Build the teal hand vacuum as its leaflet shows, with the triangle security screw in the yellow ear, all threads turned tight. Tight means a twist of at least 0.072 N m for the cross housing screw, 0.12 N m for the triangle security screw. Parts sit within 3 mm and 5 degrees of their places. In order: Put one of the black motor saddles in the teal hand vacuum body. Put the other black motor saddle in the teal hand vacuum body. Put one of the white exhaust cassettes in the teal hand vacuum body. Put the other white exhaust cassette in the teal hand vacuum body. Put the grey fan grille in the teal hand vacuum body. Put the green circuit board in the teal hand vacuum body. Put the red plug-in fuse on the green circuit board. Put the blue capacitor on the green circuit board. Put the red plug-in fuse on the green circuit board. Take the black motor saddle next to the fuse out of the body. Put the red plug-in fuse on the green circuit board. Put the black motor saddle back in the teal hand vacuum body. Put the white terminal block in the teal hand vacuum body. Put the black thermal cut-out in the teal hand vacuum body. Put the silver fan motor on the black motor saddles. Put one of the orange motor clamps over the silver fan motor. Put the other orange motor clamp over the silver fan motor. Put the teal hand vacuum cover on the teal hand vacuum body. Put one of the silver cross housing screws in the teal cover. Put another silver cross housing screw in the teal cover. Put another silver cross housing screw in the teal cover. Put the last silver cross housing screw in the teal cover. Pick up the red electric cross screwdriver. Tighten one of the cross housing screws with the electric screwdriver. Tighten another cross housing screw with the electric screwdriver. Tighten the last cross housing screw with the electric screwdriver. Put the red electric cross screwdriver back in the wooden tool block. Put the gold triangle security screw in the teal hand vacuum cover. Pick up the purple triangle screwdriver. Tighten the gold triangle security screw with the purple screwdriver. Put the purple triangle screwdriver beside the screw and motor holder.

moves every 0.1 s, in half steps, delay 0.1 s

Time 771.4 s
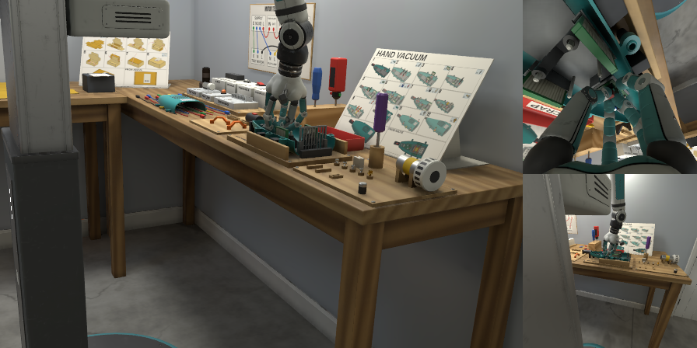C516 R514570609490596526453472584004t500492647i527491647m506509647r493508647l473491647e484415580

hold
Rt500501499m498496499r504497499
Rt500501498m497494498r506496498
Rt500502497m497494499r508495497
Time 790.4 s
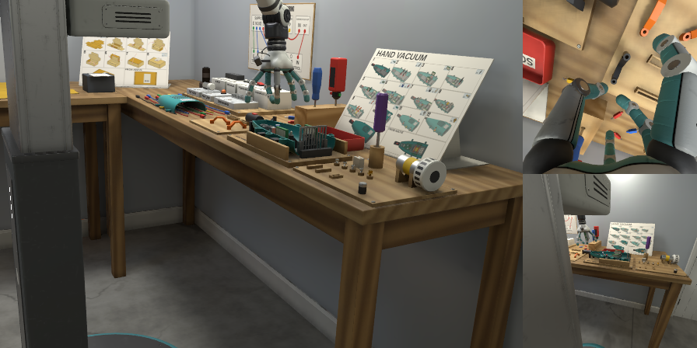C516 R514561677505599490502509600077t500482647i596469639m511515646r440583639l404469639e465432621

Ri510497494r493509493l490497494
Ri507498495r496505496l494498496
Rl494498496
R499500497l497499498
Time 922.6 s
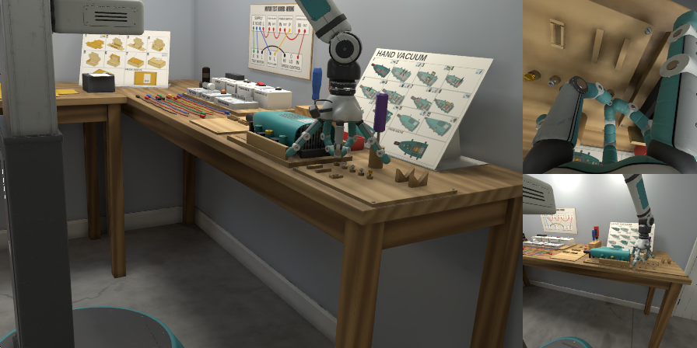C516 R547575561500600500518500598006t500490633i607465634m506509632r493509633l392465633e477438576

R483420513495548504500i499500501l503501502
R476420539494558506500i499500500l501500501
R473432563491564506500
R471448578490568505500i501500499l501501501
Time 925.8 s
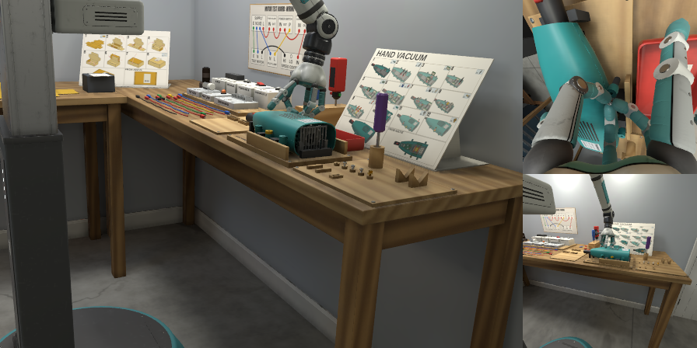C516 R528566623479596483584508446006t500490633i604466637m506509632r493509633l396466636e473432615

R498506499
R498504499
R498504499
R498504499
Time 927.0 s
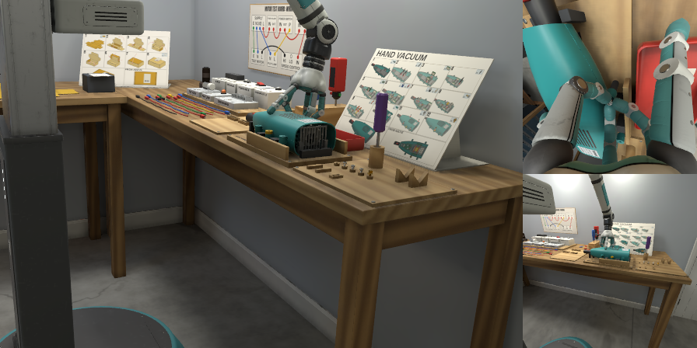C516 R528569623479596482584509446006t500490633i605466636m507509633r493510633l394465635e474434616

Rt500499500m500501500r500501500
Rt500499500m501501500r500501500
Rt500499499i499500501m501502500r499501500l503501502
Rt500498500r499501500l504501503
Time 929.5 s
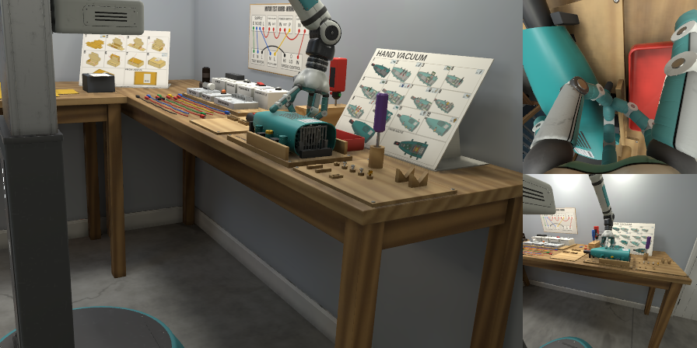C516 R530570625479596483584509447003t500491630i611464631m507507631r493508631l388464630e475436616

R498498496t500498502r501501502
R495498497
Rl498499498
R497500498i501500499m499500499
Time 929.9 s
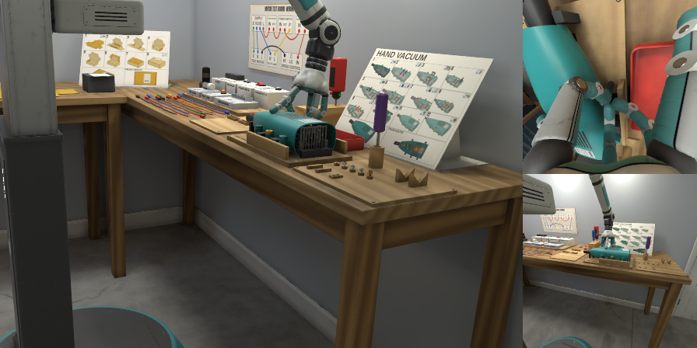C516 R529570625479596483584509447006t500489632i612463629m507509633r493509633l391465632e475435616

R498500496l497499497
R496498495l497499497
Rl496499496
R497498498l495499495
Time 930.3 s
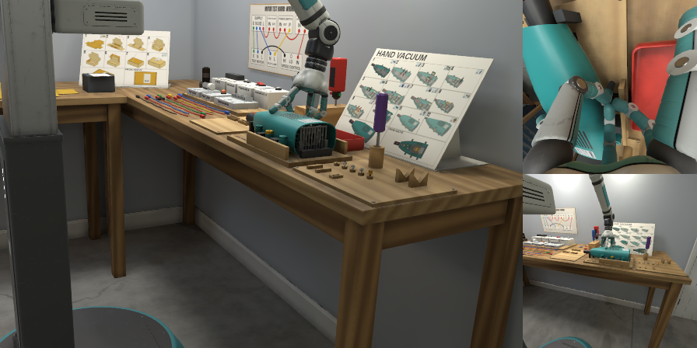C516 R529570624479596483584509447006t500489632i613463629m507509633r493509633l390464632e475435616

R497500498l496499496
hold
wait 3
R498494499t500496501m501503500r498503500
R500490500t500495501m502504500r497504500
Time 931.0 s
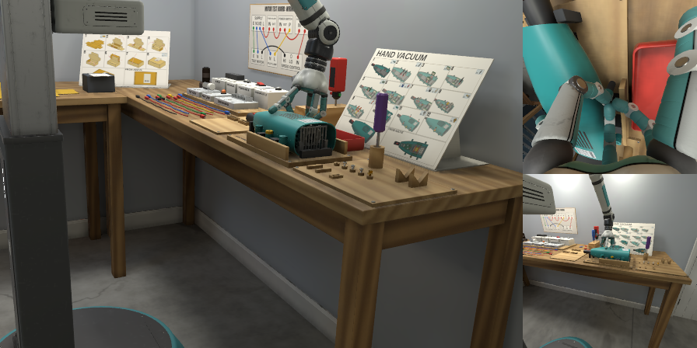C516 R529569624479596483584509447007t500489633i613463629m507509633r493509633l389464631e474435616

R500476500t500495500
R501462494501502498500
R508458472502506497500
R514462447501508494500
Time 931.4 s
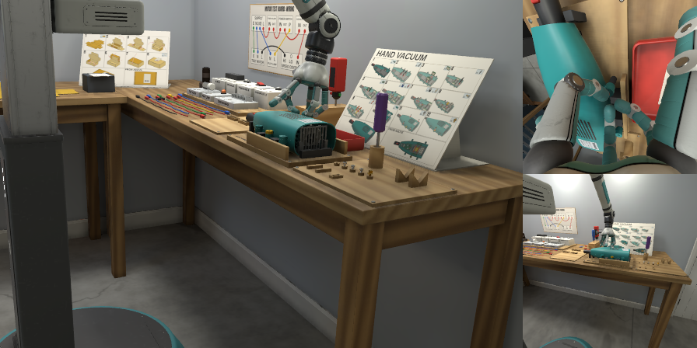C516 R530563622480597484583508445016t500484633i613463629m509512633r491513633l389464631e473430614

R521470424502510492500
R526476408502514492500
R528484397504518490500
R530488394506518487500
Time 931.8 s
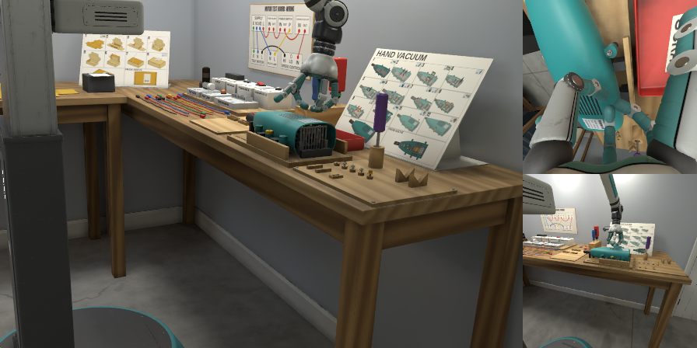C516 R536558603485598488578505437016t500484633i613463629m509512633r490513633l389464631e473425602

R531490392506520487500
R529494391506520487500
R529500391506520487500
R530504394505520489500
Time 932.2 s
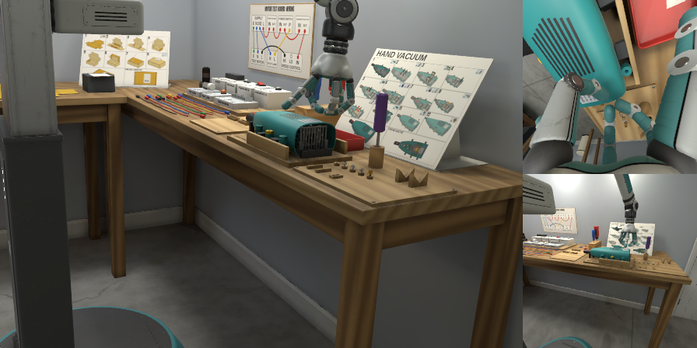C516 R543557580493600495567501426016t500484633i613463629m509512633r490513633l389464631e473425588

R529508400505518491500
R526512408505514491500
R522520422504512493500
R517528438501510494500
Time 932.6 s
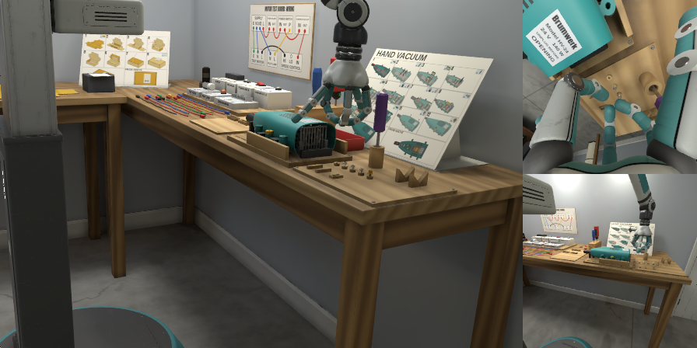C516 R549560560498600500558501419016t500484633i613463629m509512633r490513633l389464631e474432576

R508538465500504496500
R500542488
R498538499
R497528501
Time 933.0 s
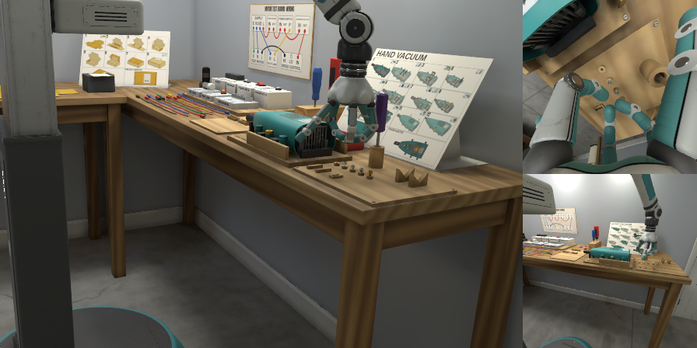C516 R551569555499600500557500418016t500484633i613463629m509512633r490513633l389464631e477439573

R497514501
hold
hold
R499496502500502500500
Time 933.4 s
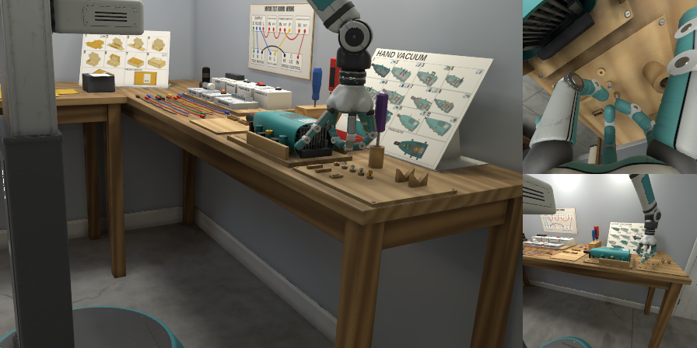C516 R551572555500600500557500418016t500484633i613463629m509512633r490513633l389464631e477440573

hold
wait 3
R496496502
hold
hold
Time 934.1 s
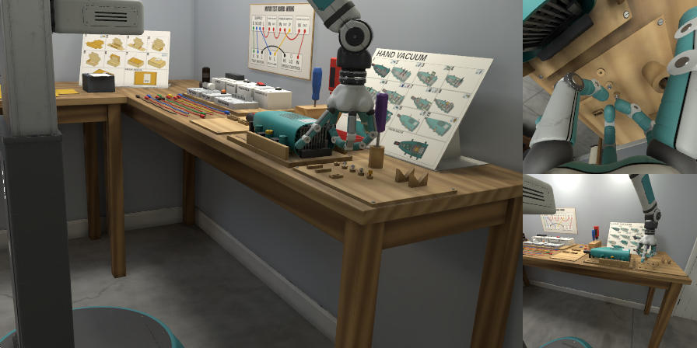C516 R551571555500600500556500417016t500484633i613463629m509512633r490513633l389464631e477440573

hold
R496514502
R496530502
R496536502
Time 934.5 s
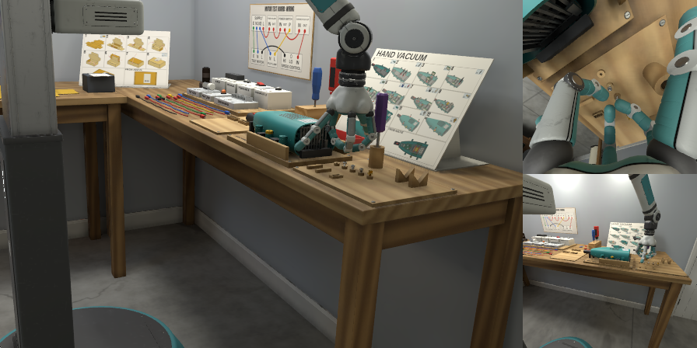C516 R551575555499600500556500417016t500484633i613463629m509512633r490513633l389464631e478443573

R498532503
R499524502499498497500
R497518501
hold
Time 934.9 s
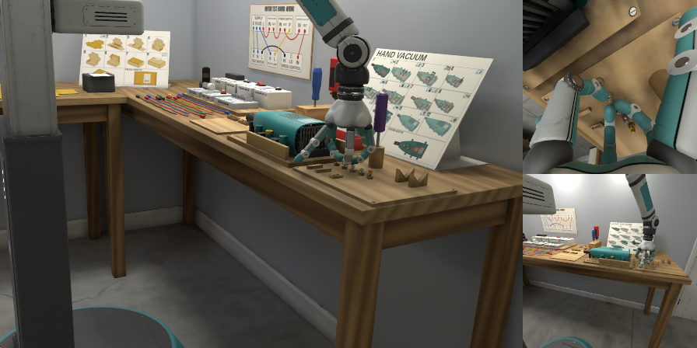C516 R551581556500600500557500418016t500484633i613463629m509512633r490513633l389464631e479447573

R497500501
R497498501
hold
Rt500502500m499498500r502498500l498499498
Rt500505500m497496500r503496500
Rm497496500
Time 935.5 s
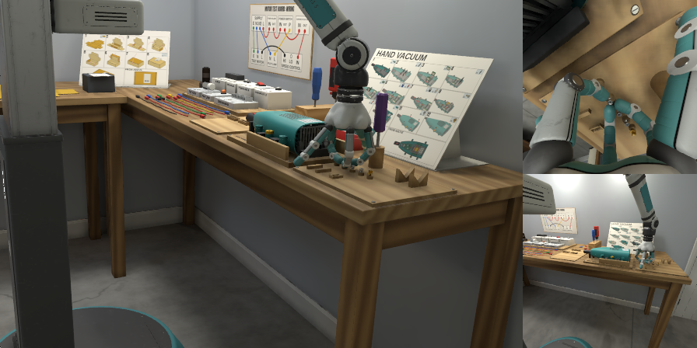C516 R551581556500600500557500418013t500486633i613463629m508511633r492512633l389464631e479447573

Rt500505500m497495499r503495499
Rt500505500m497495499r504495499
Rt500501499m499499499r501499499
Rt500501498i497501503m498499498r501499498l500500499
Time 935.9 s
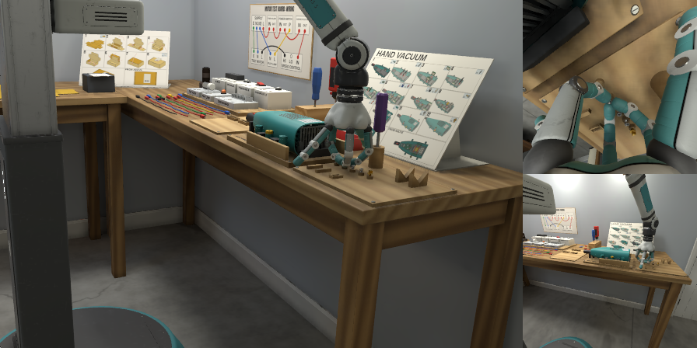C516 R551581556500600500557500418005t500489634i613463629m507508634r493508634l389464631e479447573

Ri496501504r501499497l501501501
R497494501t500502498i495501504l502501502
R497478501i494502505r502499499l501500501
R497458505
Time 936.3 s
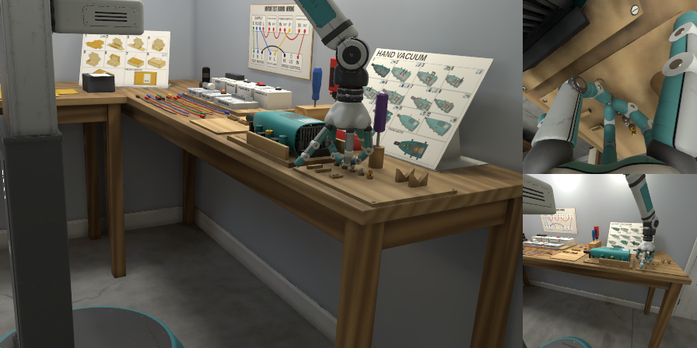C516 R551580556500600500557500418006t500489632i608465634m506508633r493509633l392465634e479446573

R496442521i496501503m499500499
R494434541
R490432562499498502500
R488432577499496506500
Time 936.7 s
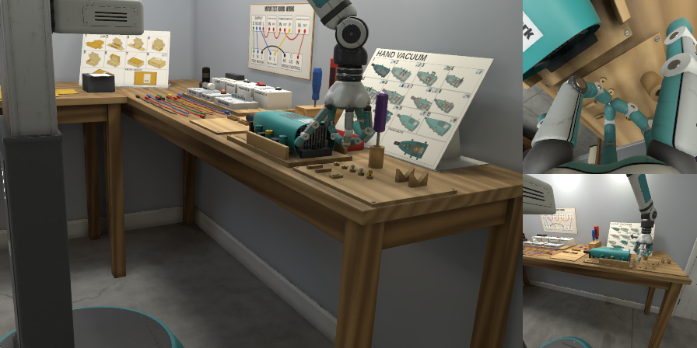C516 R550567564500600499557499418006t500489632i604466636m506509633r494509633l392465634e476434578

R489440590493488515500
R489450594489480521500
R489470590491476523500
R491488579494478522500
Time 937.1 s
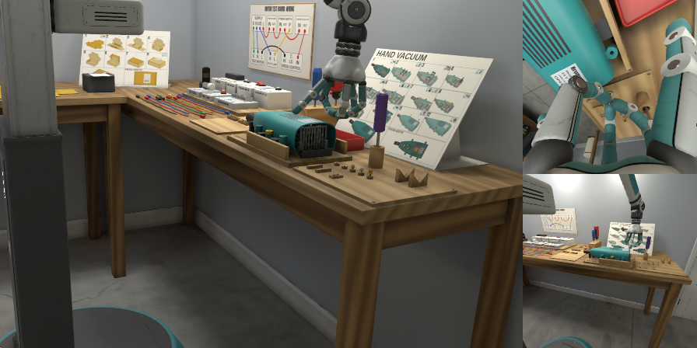C516 R547556583488599492567503426006t500489632i604466636m506509633r494509633l392465634e475430591

R491510560494484517500
R493526542496488514500r500498498l501500500
R495532523498492511500
R496530510499494506500
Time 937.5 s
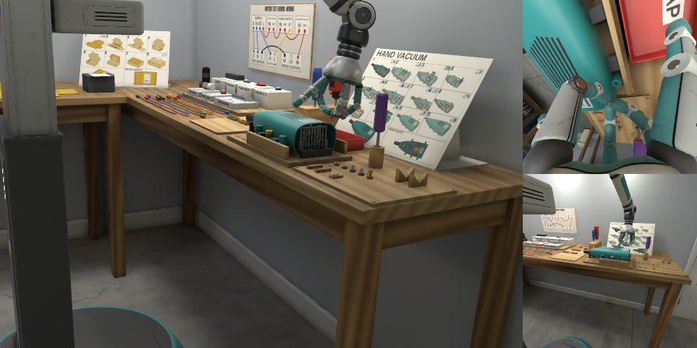C516 R546561593477597487574508433006t500489632i604466636m506509632r493509633l393465634e479438597

R498516503r501498499l503501502
R497504501
hold
hold
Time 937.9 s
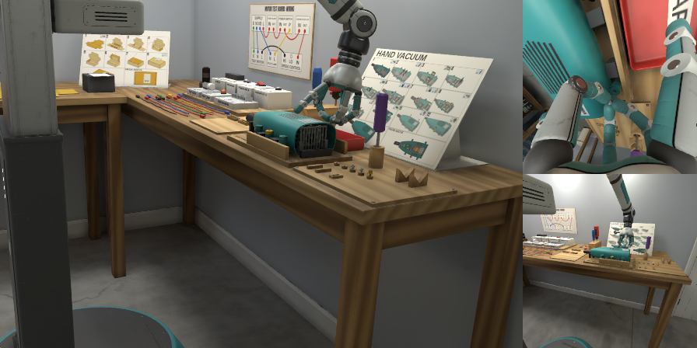C516 R546563594477596487575509434006t500489632i604466636m506509632r493509633l396466636e479440598

hold
R498498499
R499498497
hold
Rm500499500
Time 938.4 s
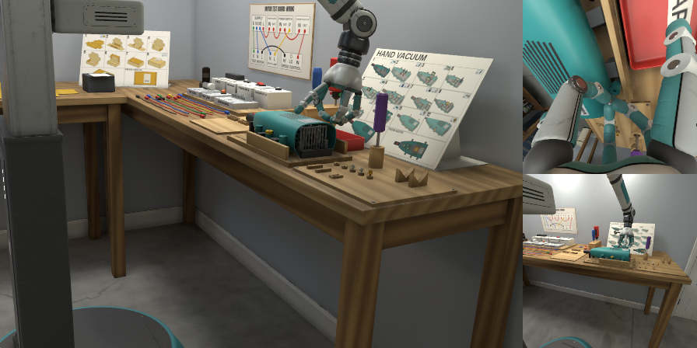C516 R546563593477596487575509434006t500489632i604466636m506509632r493509633l396466636e479441598

hold
hold
R500506500
R504514500
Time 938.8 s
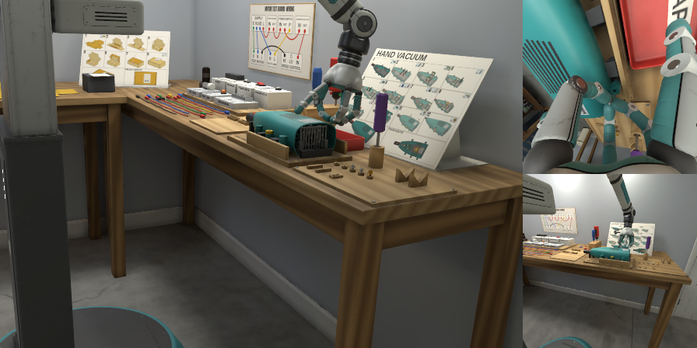C516 R546563593477596487575509434006t500489632i604466636m507509633r493509633l396466636e480441598

R503514499
R500512500
R497508501
R497504501
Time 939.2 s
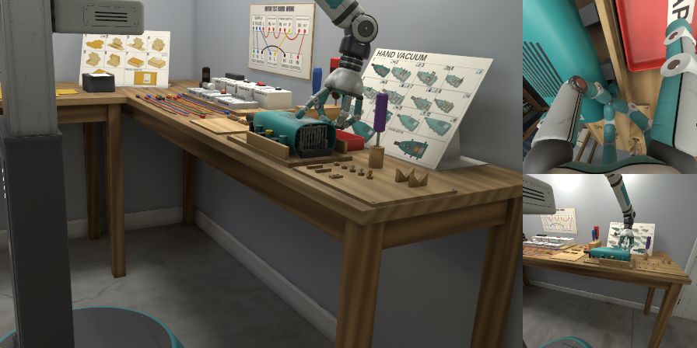C516 R547567593477596487574509434006t500489632i604466636m507509633r493509633l396466636e480444598

R498504499
R498504499
R498504499r502499498
R497504501
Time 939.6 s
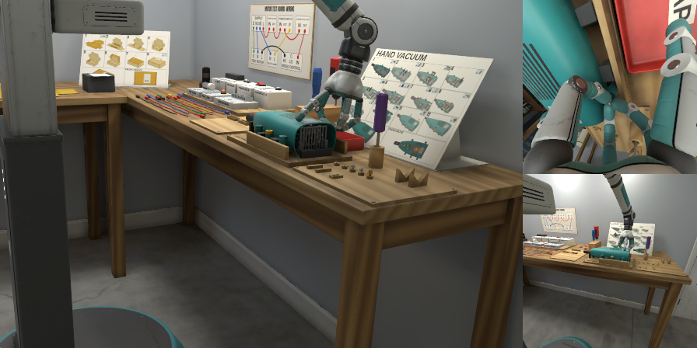C516 R547568593477596487574509434006t500489632i604466636m507509633r493509633l396466636e481445598

R497504501
hold
R497502498
hold
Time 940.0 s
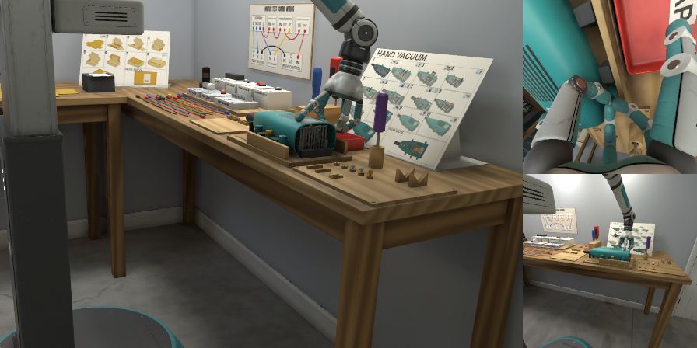C516 R547569593476596486574509434006t500489632i604466636m507509633r493509633l394465635e481446598

hold
hold
Rt500501500r501499500l501501501
Rt500500501m500499500r500499500l500500501
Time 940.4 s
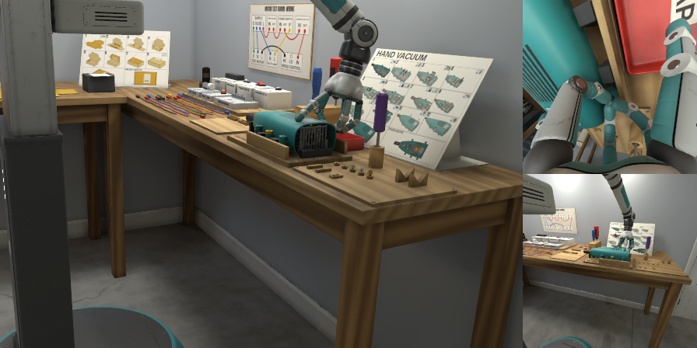C516 R547569593476596486574509434006t500489632i604466636m507509633r493509633l394465635e481446598

Rt500499500m500501500r500501500l501500500
Rm501501500r499501500l501500500
Rt500498499
Rm501502500r499502500
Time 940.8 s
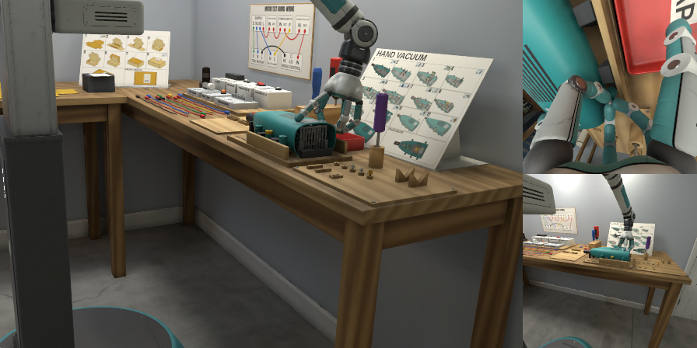C516 R547569593476596487574509434009t500488632i604466636m508509633r492510633l393465633e481446598

Rt500496500m501502500r499502499
Rl502501502
Rm501501500
Rt500498501
R499498502l503501503
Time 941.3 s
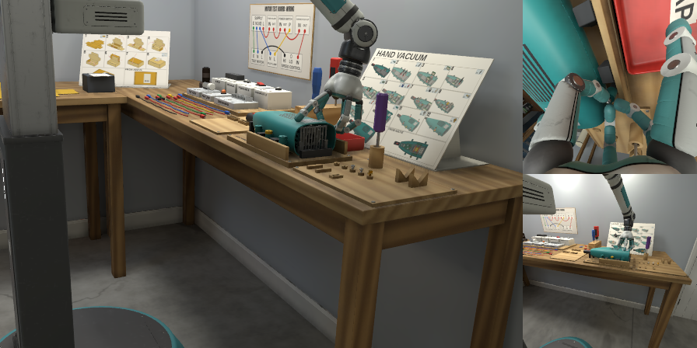C516 R547569593477596487574509434013t500485632i604466636m509511633r491512632l393465634e481446598

R504498505500500500500
R509498505499500502500
R509498505t500501500
R507500504499500502500l502501501
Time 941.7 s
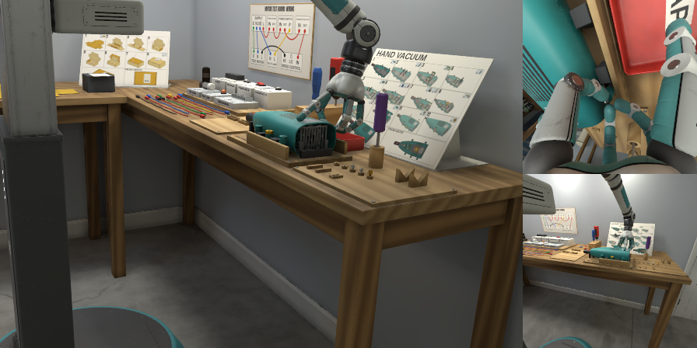C516 R549569594475596486574509434014t500484633i604466636m509511633r491512632l394465635e481448598

R507502504l501501501
R505502503l501501501
R502500501l503501502
Rl503501502
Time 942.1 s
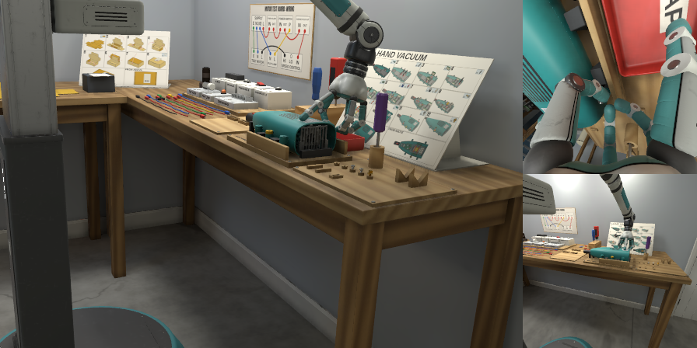C516 R550569595475596486574510434014t500485632i604466636m509511633r491512632l393465634e482451599

hold
Rl504501503
Rt500503500i509498493m497497499r502497500l495498496
Rt500502499i508498493m498498498r501498499
Rt500509493i503499497m494492493r505493494l499500499
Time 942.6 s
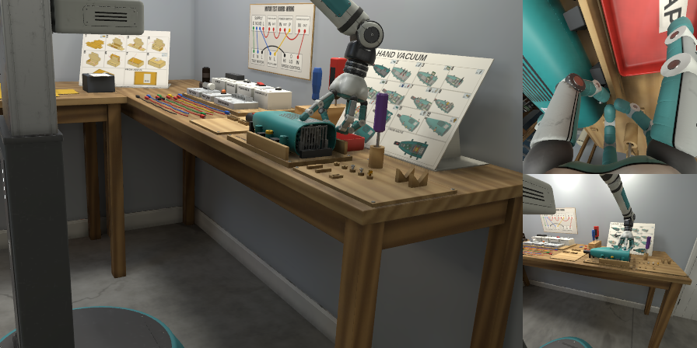C516 R550569595475596486574510434010t500487632i610464632m508510632r492510632l390464631e482451599

R498498499500500500500t500517485i496501503m490487486r510487487l505502504
Rt500520481i494502505m487484482r512484483l506502505
Rt500496506i504499497m500504504r500502504l496499497
Rt500495505i504499496m500504504r499504504l496499497
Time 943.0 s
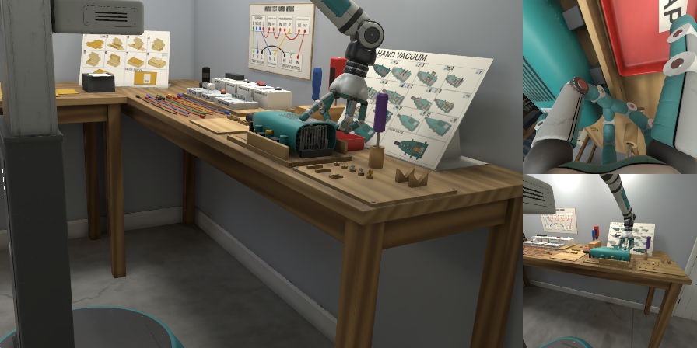C516 R550569595475596486574510434000t500494627i607465634m506505628r494505628l392465633e482451599

Rt500496504i501500499m500503503r499503503l501500500
Rt500497503i503499497m500502502r500502502l498499498
R494498499r501500501
R494500499t500500501l496499497
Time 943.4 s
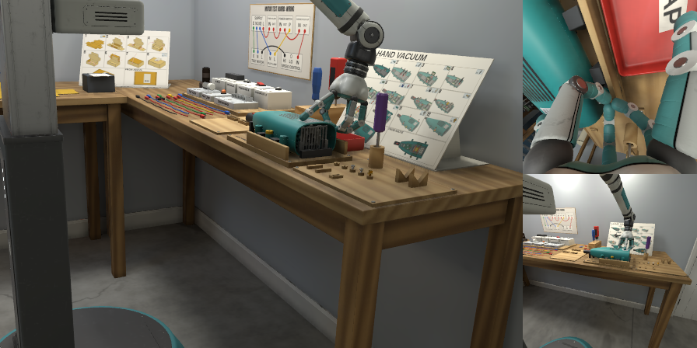C516 R550570595475596486574510434006t500489633i611464630m507508632r493509633l388463630e482451599

R495500497
R495498497
hold
R494498499
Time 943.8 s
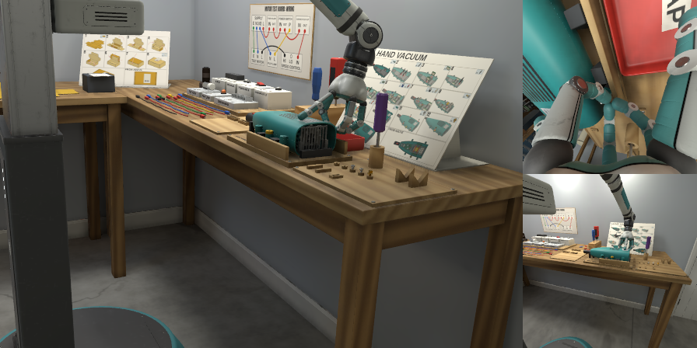C516 R549570594475596486574510434006t500490633i613464629m507508633r493508633l388464630e482450598

hold
hold
R497498498
hold
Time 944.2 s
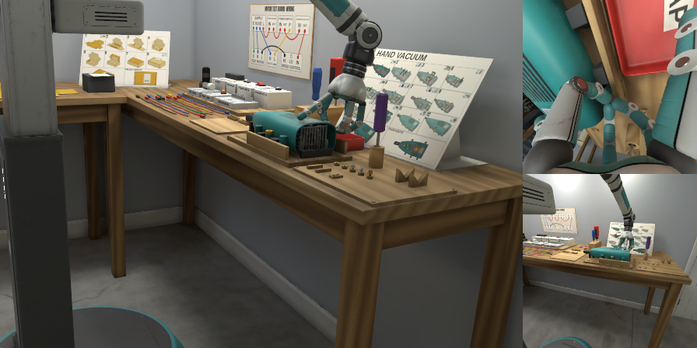C516 R549570594475596486574510434006t500490633i613464629m507508633r493508633l388464630e482450598

R495498497
hold
hold
hold
R499494502t500496500m501503500r499503499
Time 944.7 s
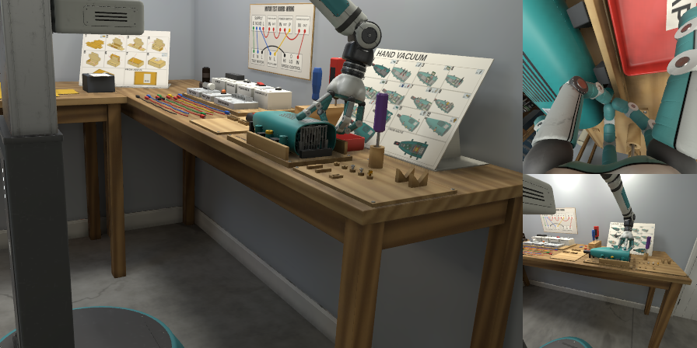C516 R548570594475596486574510434006t500490633i613464629m507508633r493508633l388464630e482449598

R499488502t500493500m502505500r498505499
R499472502501496498500
R500456504503490499500t500497500
R501448514508476498500
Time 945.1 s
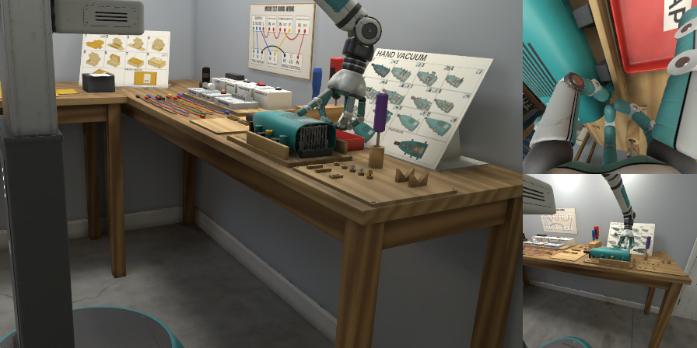C516 R549564594476596486576510436016t500483633i613464629m509512633r491513632l388464630e481445598

R500448526515458498500
R503448537518444497500
R503452544518436497500
R506456548519432495500
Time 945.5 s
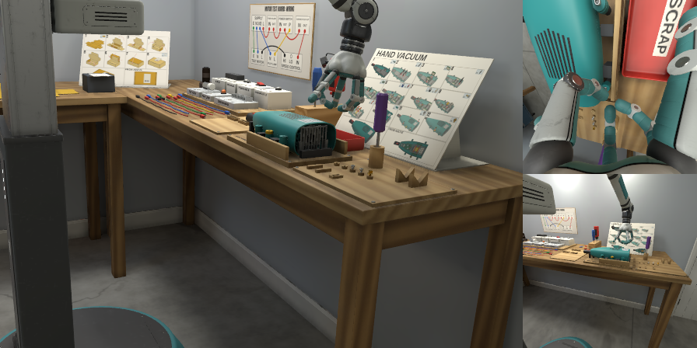C516 R550554602483598490595514472016t500483633i613464629m509513633r491513632l388464630e477434601

R506460551519430493500
R505464550517430492500
R505468550514434492500
R506474548511440493500
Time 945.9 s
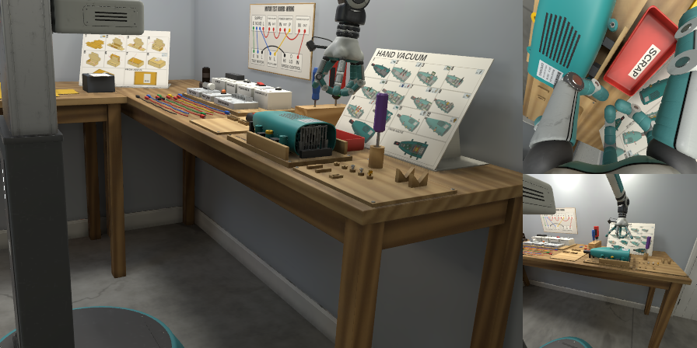C516 R552546613492600495596509525017t500483633i613464629m509513633r491513632l388464630e473426604

R505480545510446492500
R505488545507456493500
R504496540504464493500
R502508527503472495500
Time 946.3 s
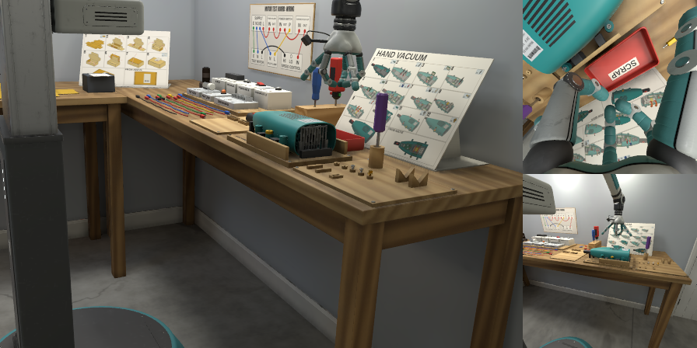C516 R554544623499600499582502557017t500483633i613464629m509513633r491513632l388464630e471424608

R501516514504480498500
R500512504503490499500
R499502502501496498500
R498498499
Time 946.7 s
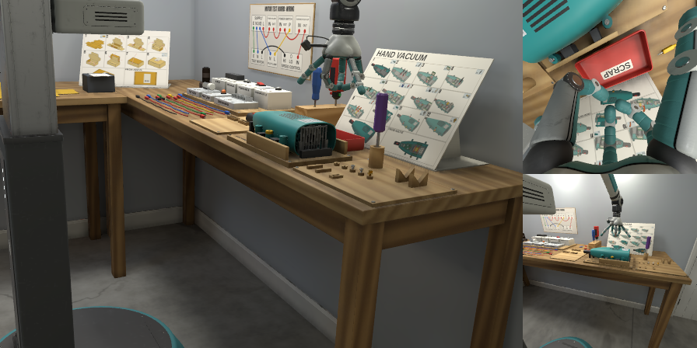C516 R554546626500600500576500565017t500483633i613464629m509513633r491513632l388464630e472425609

hold
hold
B497496500
B492490500
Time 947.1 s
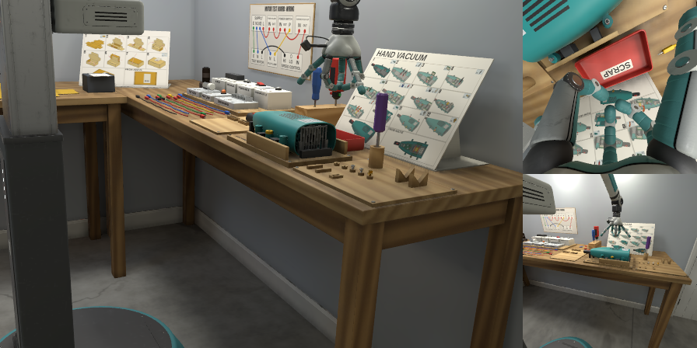C516 R554547625500600500576500565017t500483633i613464629m509513633r491513632l388464630e471425608

B486482500
B481475500
B477468500
B473463500
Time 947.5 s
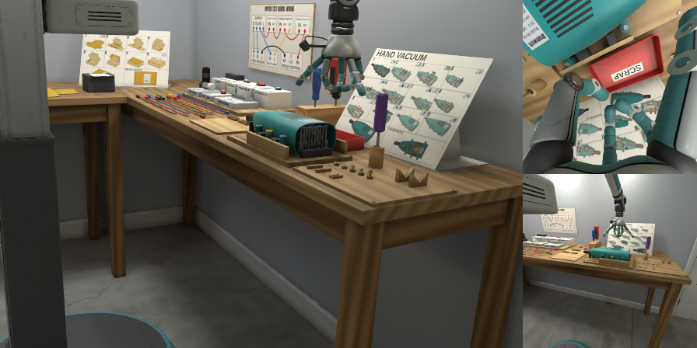C516 R552546612500600500576500565017t500483633i613464629m509513633r491513632l388464630e469425595

B469459500
B467456500
B465454500
B465453500
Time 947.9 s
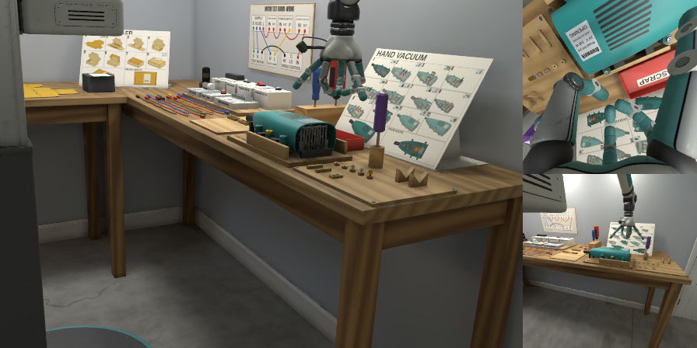C516 R548546589500600500576500565017t500483633i613464629m509513633r491513632l388464630e466425572

B465453500
B466455500
B468458500
B471461500
